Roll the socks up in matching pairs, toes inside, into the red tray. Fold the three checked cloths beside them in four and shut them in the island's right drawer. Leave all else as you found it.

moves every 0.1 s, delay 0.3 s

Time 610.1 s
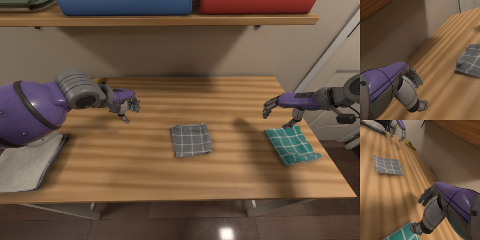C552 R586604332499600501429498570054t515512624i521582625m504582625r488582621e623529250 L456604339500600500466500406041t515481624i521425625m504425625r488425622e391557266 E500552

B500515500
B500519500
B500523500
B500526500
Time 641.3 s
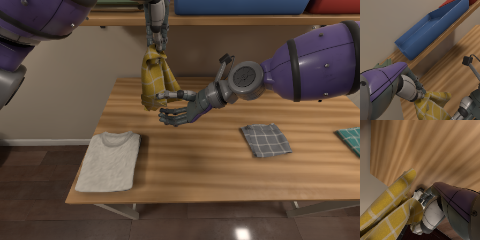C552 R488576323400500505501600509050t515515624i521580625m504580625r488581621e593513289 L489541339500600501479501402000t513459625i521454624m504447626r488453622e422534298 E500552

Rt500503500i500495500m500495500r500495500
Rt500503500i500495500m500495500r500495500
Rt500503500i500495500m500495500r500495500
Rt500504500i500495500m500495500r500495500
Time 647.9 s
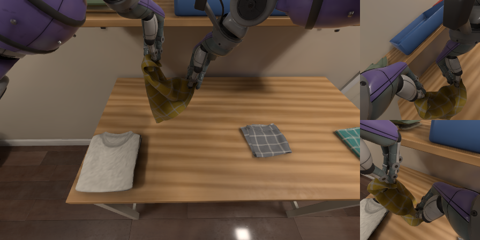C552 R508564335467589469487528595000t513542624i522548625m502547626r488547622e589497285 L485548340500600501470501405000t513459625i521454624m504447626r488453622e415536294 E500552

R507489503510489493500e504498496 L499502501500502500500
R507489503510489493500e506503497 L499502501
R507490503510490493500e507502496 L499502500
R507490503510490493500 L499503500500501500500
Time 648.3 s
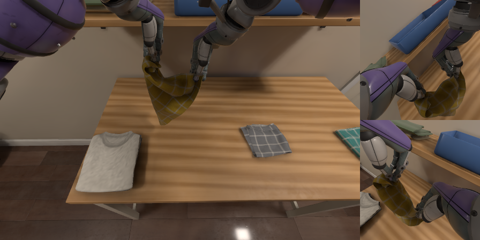C552 R512560337481596479475516595000t513542624i522548625m502548626r488547622e590495283 L485549340500600501468501405000t513459625i521454624m504447626r488453622e414537294 E500552

R507489502510489492500 L499502500
R507489502510489492500 L499502500500501500500
R507490502510490493500 L499502500
R505494502506494496500e505503498 L499501500500501500500
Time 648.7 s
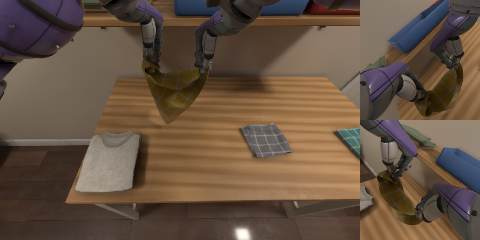C552 R515555338493599491461506592000t513543624i522548625m502548626r488547622e592494281 L484550340500600501467501406000t513459625i521454624m504447626r488453622e413537293 E500552

hold
L500500500
hold
hold
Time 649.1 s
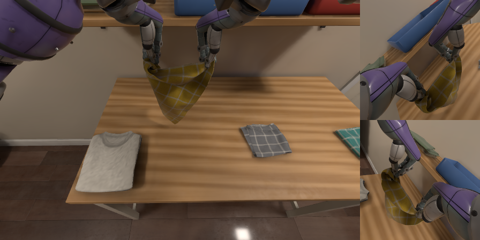C552 R517553339500600500453500588000t513543624i522548625m502548626r488547622e594495280 L484551340500600501466501406000t513459625i521454624m504447626r488453622e413538293 E500552

hold
hold
hold
hold
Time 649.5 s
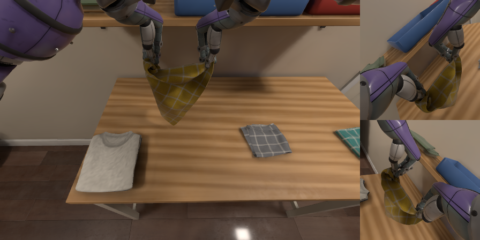C552 R517553339500600500453500588000t513543624i522548625m502548626r488547622e594495280 L484551340500600501466501406000t513459625i521454624m504447626r488453622e413538293 E500552

hold
hold
hold
hold
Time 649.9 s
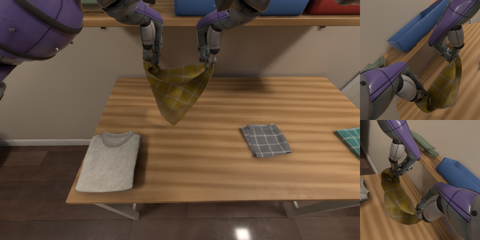C552 R517553339500600500453500588000t513543624i522548625m502548626r488547622e594495280 L484551340500600501466501406000t513459625i521454624m504447626r488453622e413538293 E500552

hold
hold
hold
hold
hold
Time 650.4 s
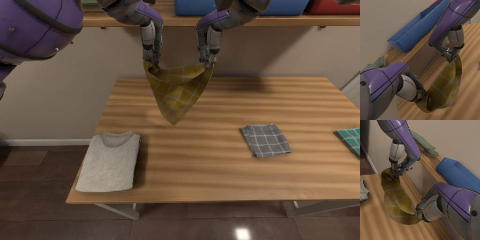C552 R517553339500600500453500588000t513543624i522548625m502548626r488547622e594495280 L484551340500600501466501406000t513459625i521454624m504447626r488453622e413538293 E500552

Lt505473487i498512494m500508496r500498500
Lt504491495i500496500m500497499r499492500
Lt502515500i501478503m500485500r499475501
Lt502525501i501471502m501480500r499474501
Lt501528501i499475500m500484500r501483500
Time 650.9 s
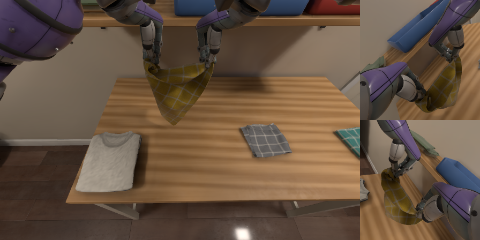C552 R517553339500600500453500588000t513543624i522548625m502548626r488547622e594495280 L484551340500600501466501406000t513457624i522453624m503445626r487451622e413538293 E500552

Lt500516500i499486499m500488500r501491499
Lr501494499
Lr500495499
hold
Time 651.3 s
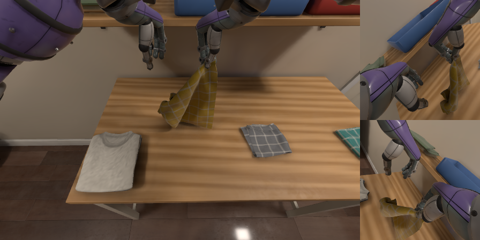C552 R517553339500600500453500588000t513543624i522548625m502548626r488547622e594495280 L484551340500600501466501406045t515484624i521423626m504424625r487425622e413538293 E500552

hold
hold
L498498500
L497497500
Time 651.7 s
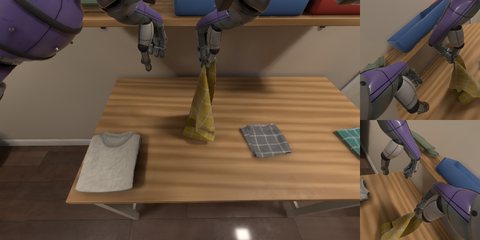C552 R517553339500600500453500588000t513543624i522548625m502548626r488547622e594495280 L484551340500600501466501406050t515486624i521421626m504421625r487420622e413538293 E500552

L496496500
L497496500
L498497500
hold
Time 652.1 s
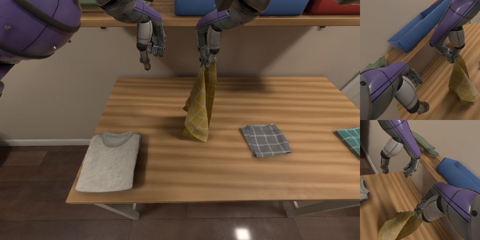C552 R517553339500600500453500588000t513543624i522548625m502548626r488547622e594495280 L483550340500600501466501406050t515486624i521421626m504421625r487420621e412537293 E500552

hold
hold
hold
R499499500 L499500500
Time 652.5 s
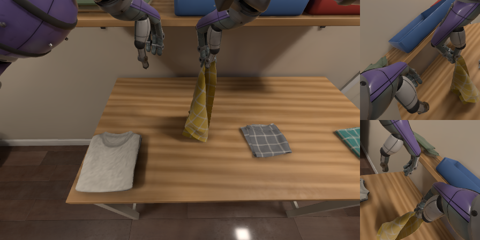C552 R517553339500600500453500588000t513543624i522548625m502548626r488547622e594495280 L483549340500600501466501406050t515486624i521421626m504421625r487420621e412537293 E500552

R498493500500501500500 L494500499502503499500
R496486499501502500500 L488499497504506498500
R494481499501503500500 L484499495505508497500
R494481499500503500500 L483499495505508497500
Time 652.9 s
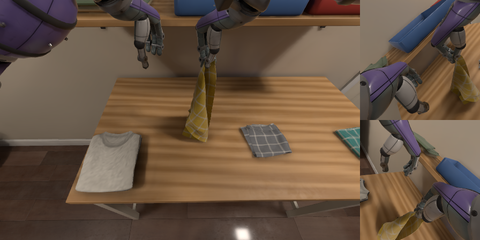C552 R517552339500600499454500589000t513543624i522548625m502548626r488547622e593494280 L482549340501600502465502407050t515486624i521421626m504421625r487420621e411537292 E500552

R495482499500503500500e496499502 L483499496506508497500
R496483499500503500500 L484499496506508497500
R497484500500503500500 L484502496506509496500
R497484499500503500500i497484492 L483505496507509495500
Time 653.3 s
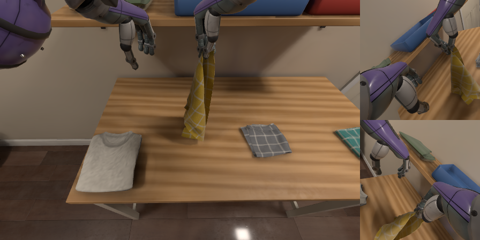C552 R515544339500600500458500591000t513543624i522548625m502548626r488547622e592492280 L475548339505599510455511412050t515486624i521421626m504421625r487420621e402540285 E500552

R496486499 L483507495508509494500
R497487499500502499500e496498502 L484507495508509494500
R497487500500503499500e496500503 L484507495508509494500
R497487500500503500500e496500503 L484507495508509493500
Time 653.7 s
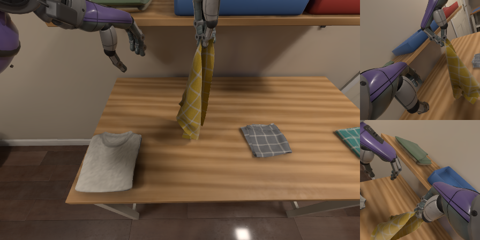C552 R513538338500600500461500592000t513543624i522549625m502548626r488547622e590490280 L469550337514597519445524420050t515486624i521421626m504421625r487420621e392544274 E500552

R497487499500502500500 L484507495507509493500
R497487499500502500500 L484506496507508494500
R498492500 L490504498505505496500
R499497500
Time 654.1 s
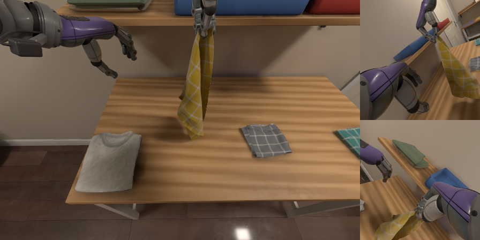C552 R512532338500600500464500593000t513543624i522549625m502548626r488547622e588490281 L463552335526593527438538431050t515486624i521421626m504421625r487420621e384546260 E500552

L500501500
R501500500
hold
hold
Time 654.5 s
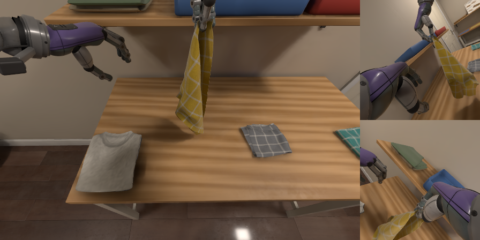C552 R512530338500600500466500594000t513543624i522549625m502548626r488547622e587489281 L460553335530590530436543436050t515486624i521421626m504421625r487420621e381545255 E500552

hold
hold
hold
hold
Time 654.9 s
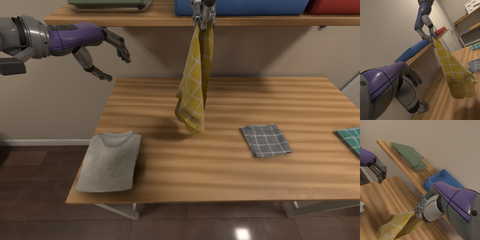C552 R512530338500600500465500594000t513543624i522549625m502548626r488547622e588489281 L460553335530590530436543436050t515486624i521421626m504421625r487420621e381545255 E500552

hold
hold
hold
hold
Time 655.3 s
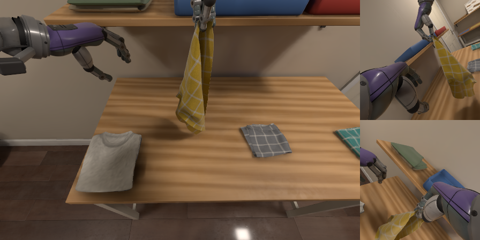C552 R512530338500600500466500594000t513543624i522549625m502548626r488547622e588489281 L460553335530590530436543436050t515486624i521421626m504421625r487420621e381545255 E500552

hold
hold
hold
hold
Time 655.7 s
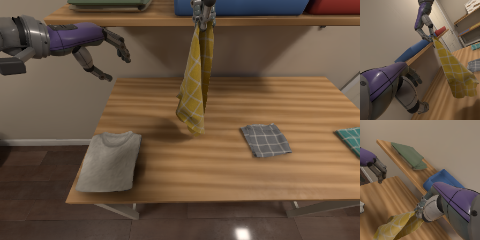C552 R512530338500600500466500594000t513543624i522549625m502548626r488547622e588489281 L460553335530590530436543436050t515486624i521421626m504421625r487420621e381545255 E500552

hold
hold
hold
hold
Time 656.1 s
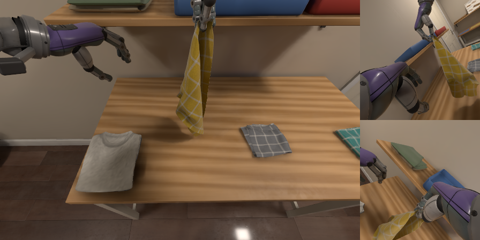C552 R512530338500600500466500594000t513543624i522549625m502548626r488547622e588489281 L460553335530590530436543436050t515486624i521421626m504421625r487420621e381545255 E500552

hold
hold
hold
hold
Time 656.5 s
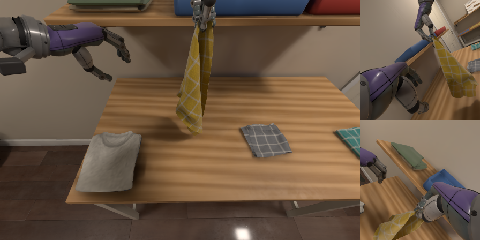C552 R512530338500600500466500594000t513543624i522549625m502548626r488547622e588489281 L460553335530590530436543436050t515486624i521421626m504421625r487420621e381545255 E500552

hold
hold
hold
hold
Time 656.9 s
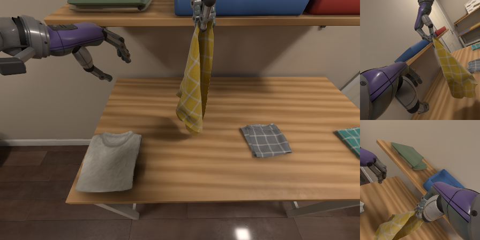C552 R512530338500600500466500594000t513543624i522549625m502548626r488547622e588489281 L460553335530590530436543436050t515486624i521421626m504421625r487420621e381545255 E500552

hold
hold
hold
hold
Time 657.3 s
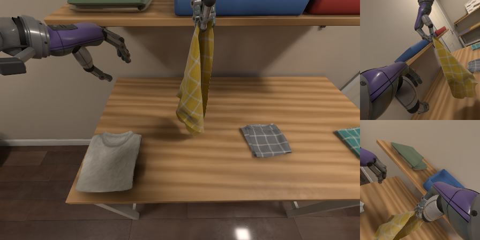C552 R512530338500600500466500594000t513543624i522549625m502548626r488547622e588489281 L460553335530590530436543436050t515486624i521421626m504421625r487420621e381545255 E500552

hold
hold
hold
hold
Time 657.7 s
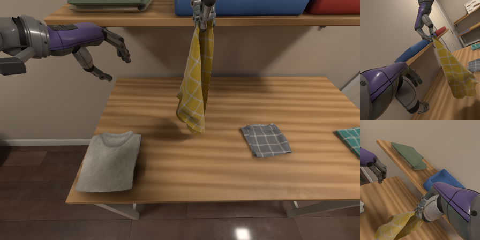C552 R512530338500600500466500594000t513543624i522549625m502548626r488547622e588489281 L460553335530590530436543436050t515486624i521421626m504421625r487420621e381545255 E500552

hold
hold
hold
hold
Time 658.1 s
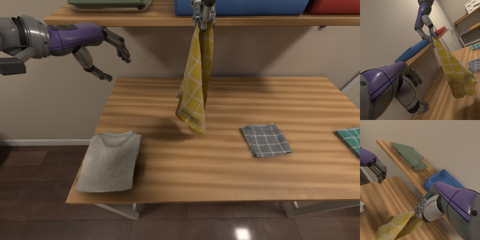C552 R512530338500600500466500594000t513543624i522549625m502548626r488547622e588489281 L460553335530590530436543436050t515486624i521421626m504421625r487420621e381545255 E500552

R500499500500496500500 L501503499496498495500t500497500i500502500m500502500r500502500
R501498499500492500500 L502506499491497490500t500494500i500505500m500505500r500505500
R501497499500490500500 L502508498489497488500i500505500m500505500r500505500
R501497500500490500500 L503508498490497488500t501496500i500502500m500501500r500504500
R500498499500489500500 L503508498490496488500t501488498i499507499m500503499e498500494
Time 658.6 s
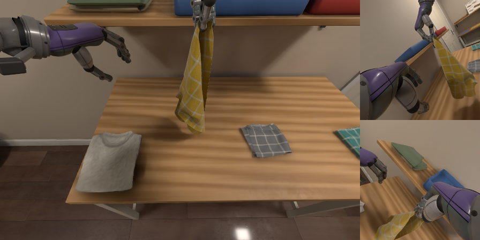C552 R512530338500600500462500593000t513543624i522549625m502548626r488547622e589490281 L461554334534590527439543433047t515484624i521422626m504422625r487421622e381546254 E500552

R500498499500490500500 L503508498489496488500t500499500i500502500m500501500
R501497499500490500500 L502509498489496487500m500501500
R501498499500490500500 L502510498489496487500i500498500
R501497499500490500500 L502508498490497488500
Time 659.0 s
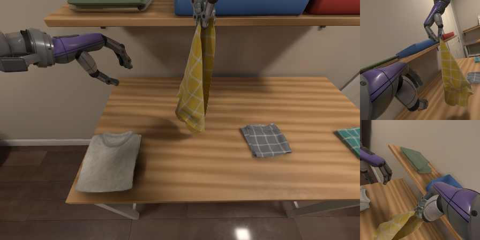C552 R512529338500600500449500586000t513543624i522549625m502548626r488547622e590492281 L462557333548586516450542424032t515475624i521429625m504426625r487426622e381547252 E500552

R501497499500489500500 L503508497490497488500i500499500
R501497499500489500500 L503509497490496487500
R501498499499490500500 L503510497489496487500
R500498499500490500500 L503509498489497488500
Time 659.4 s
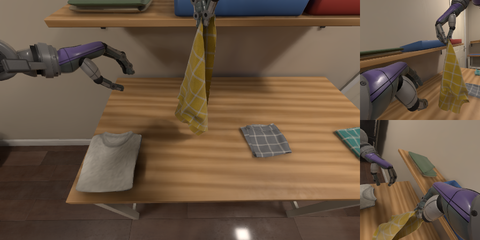C552 R512528337500600500437500578000t513543623i522548625m502548626r488547622e592495282 L464561332563578506461537416037t515479624i521428625m504427625r487426622e381549250 E500552

R500498499500489500500 L503509498490497488500
R501498499500488500500e500504502 L506509497490496488500
R501498499500487500500 L510509497489496487500
R501498499500487500500 L512508497489497487500
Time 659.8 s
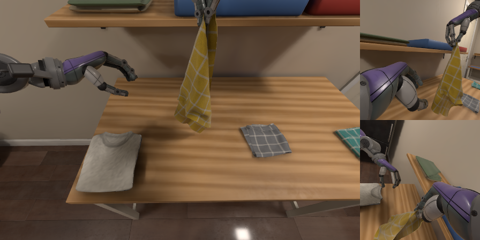C552 R513527337500600500426500567000t513543623i522548625m502548626r488547622e592497283 L466564331576565498472530409037t515479624i521427625m504427625r487426622e381552248 E500552

R500499499500487500500 L512508497490497488500
R500499499500486500500 L512509497490496488500
R501499499499486500500 L512509496490496488500
R501498499499486500500 L512509496490496488500
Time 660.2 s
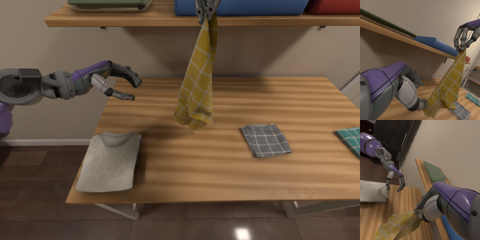C552 R513526336500600500415500552000t513543623i522548625m502548626r488547622e592499284 L470567329587549494482519404037t515479624i521427625m504427625r487426622e382556248 E500552

R501499499500486500500 L512509496489497487500
R500499499500486500500e496502503 L512509497489497487500
R500499498500487500500 L512509497490496488500
R501498499500487500500 L512509496490496488500
